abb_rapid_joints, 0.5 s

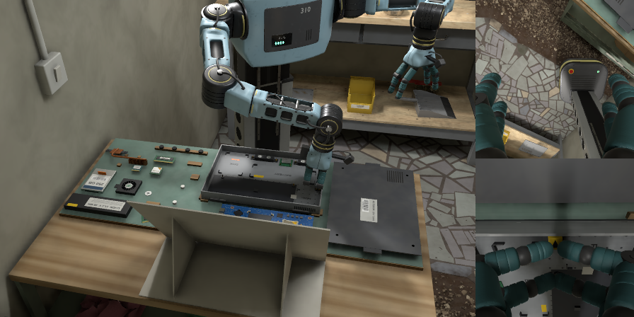R joints 75 24 -92 80 78 -88 91, 505 -111 39, -8 -12 -99, 83 -56 0, 3, tips 19 -9 109, 19 10 109, -19 6 108, -19 -6 108. L joints 96 71 -86 121 -84 97 -39, 415 270 219, 0 0 -100, 0 -100 0, 112, tips 19 66 131, 19 -66 131, -19 -66 131, -19 66 131. Torso joints 738. Base. Camera 1407 -665 925, -75 27 -60, 36 93 -3
T_ROB_R: MoveAbsJ [75.4,24.1,-91.5,80.2,77.7,-88.3,91.4], vmax, fine, tool0;
T_ROB_R: g_MoveTo 2.9;
T_ROB_R: Set_thumb [18.6,-8.9,109.2];
T_ROB_R: Set_index [18.6,10.2,109.5];
T_ROB_R: Set_middle [-18.6,5.7,108.0];
T_ROB_R: Set_ring [-18.6,-5.6,108.1];
T_ROB_L: MoveAbsJ [96.5,70.7,-86.1,121.5,-83.7,97.0,-38.8], vmax, fine, tool0;
T_ROB_L: g_MoveTo 111.7;
T_ROB_L: Set_thumb [18.6,66.1,131.0];
T_ROB_L: Set_index [18.6,-66.1,131.1];
T_ROB_L: Set_middle [-18.6,-66.1,131.1];
T_ROB_L: Set_ring [-18.6,66.1,131.0];
Set_torso [737.7];
Set_base [0.0,0.0,0.0];

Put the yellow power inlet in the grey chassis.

T_ROB_R: MoveAbsJ [74.7,24.2,-91.7,79.6,77.3,-87.4,90.9], vmax, fine, tool0;
T_ROB_R: g_MoveTo 0.0;
T_ROB_R: Set_thumb [18.5,-3.5,105.9];
T_ROB_R: Set_index [18.6,1.1,103.7];
T_ROB_R: Set_middle [-18.6,-0.3,103.5];
T_ROB_R: Set_ring [-18.6,0.5,103.6];
